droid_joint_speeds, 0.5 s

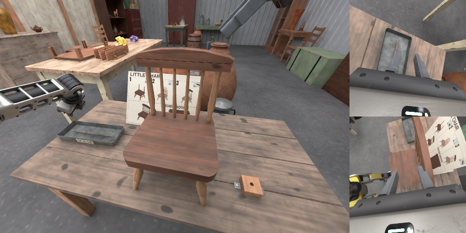R joints 107 34 -62 80 -61 93 -22, 454 -71 1091, 8 64 -76, 99 -12 0, 48. L joints 82 55 -89 68 -132 76 -68, 578 529 758, 29 57 -77, 95 -7 30, 32. Torso joints 226. Base. Head 5 38. Camera 126 8 1112, 79 7 -62, 9 -100 0

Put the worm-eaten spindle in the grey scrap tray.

done
